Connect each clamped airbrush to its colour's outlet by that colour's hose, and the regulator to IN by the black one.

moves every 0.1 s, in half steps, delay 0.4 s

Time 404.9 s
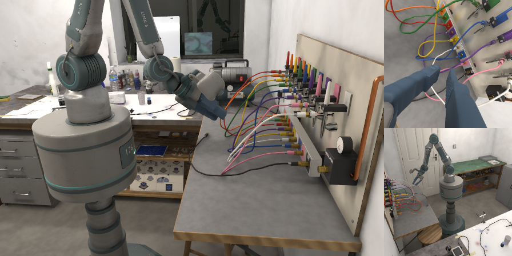C523 R523579465574564520556456430019e441451468

R478554630518466502500
R476556624519468504500
R475558612518472505500
R475558586516480506500
R476560561515488505500
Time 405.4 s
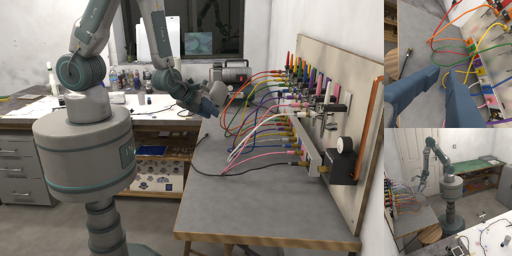C523 R519591499562562548577464447019e456457473

R476562540513492506500
R478562529513496506500
R481556522513498506500
R482546517511500505500
R489526509
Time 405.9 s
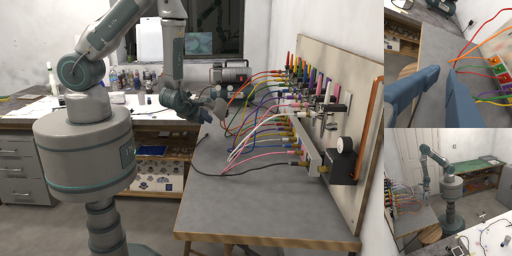C523 R513606522550556566586474457019e476473478

hold
hold
R497498499
R497498499
hold
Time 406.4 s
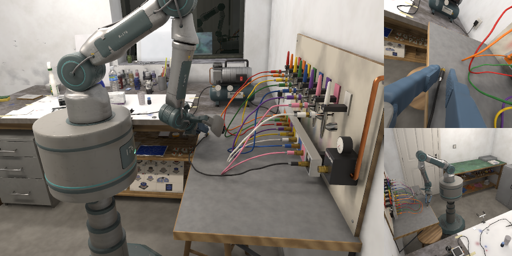C523 R510618526547552571588481456019e489490478

hold
R499498498
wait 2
R499500503
R505508516
R514518529
R516524532
R515524526
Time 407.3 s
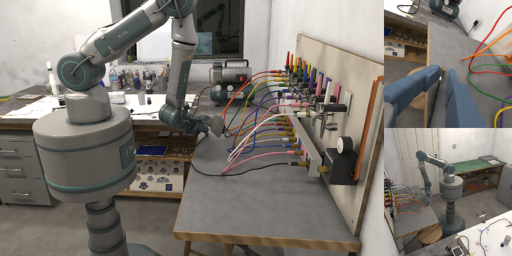C523 R510618526547553571588481456019e489490478

R507524514
R501520504502500499491
R497512499501502497500
R499512498498502497500
R502510496495500496500
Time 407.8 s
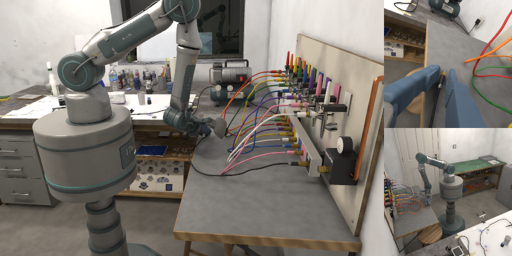C523 R513622531547553571588481456019e492495484

R502510496496500498496
R502510496497500499496
hold
hold
R504486492
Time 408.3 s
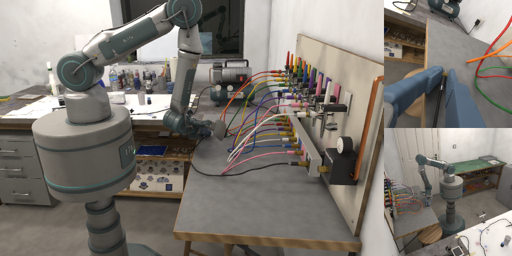C523 R513625533548551572587480456013e494498485

R506460484
R505434471493502497500
R502422456491502497500
R505412435487506494500
R509408412483510492500
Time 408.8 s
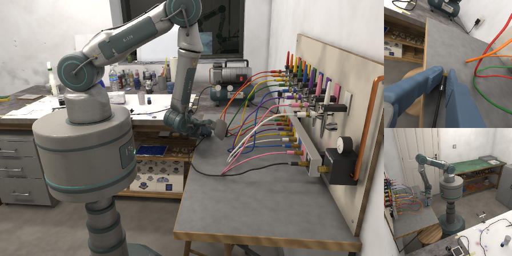C523 R514623532548552571587480456012e493497485

R513414396483516492500
R515424387483522492500
R517434381482530495500
R519440375483534497500
R519446373484536498500
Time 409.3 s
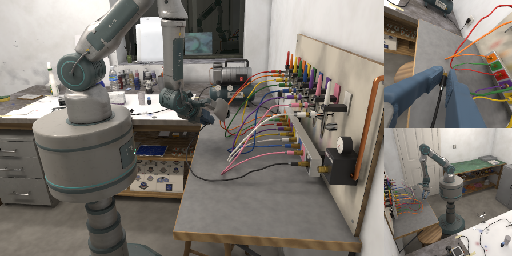C523 R516602515554557562584471454012e476473477

R517448369486538497500
R516454368486540497500
R512462365489540498500
R507472361492540498500
R503482359496542498500
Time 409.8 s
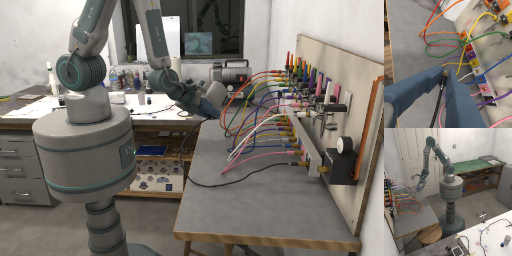C523 R521587484570562537568461438012e453456470

R500490359499542496500
R496498359499542496500
R494500360498542494500
R494502360499542496500
R504504361500542493500
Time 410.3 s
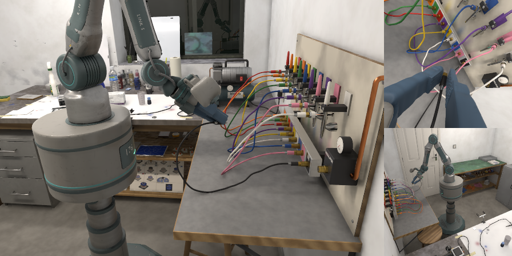C523 R523579448578562507542456421012e441452465

R518508364502542492500
R545518379503538491500
R573526397505530489500
R598534423504524488500
R611534451506518487500
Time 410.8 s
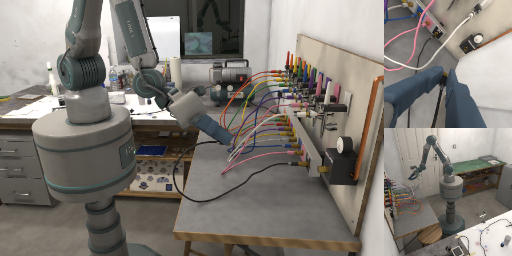C523 R523580412579557479509455411012e442456453

R615528489506510487500
R610518518505504489500
R589508530503502493500
R568504527502500496500
R550500515502500496500
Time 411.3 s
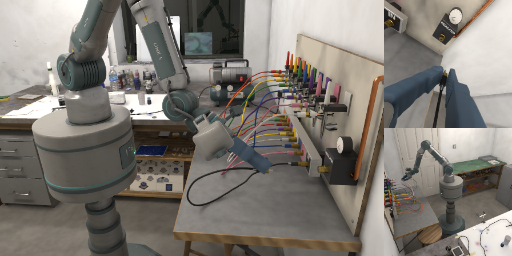C523 R545588390578552465485461409012e456470443

R539500505
R523498502
hold
hold
hold
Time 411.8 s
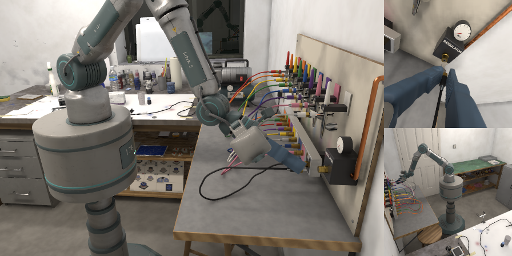C523 R565590395580549465482464408012e468478446

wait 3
R499496506
hold
R499496503
hold
hold
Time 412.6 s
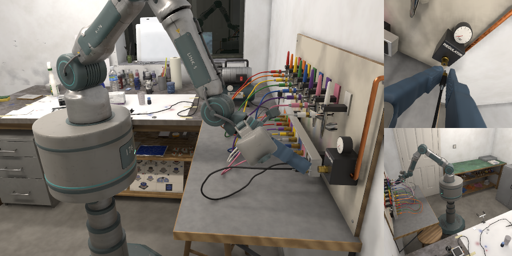C523 R567590395580549465482464408012e469479446

R508498504500498500500
R518496505
R519496504
R513496501
R507496500
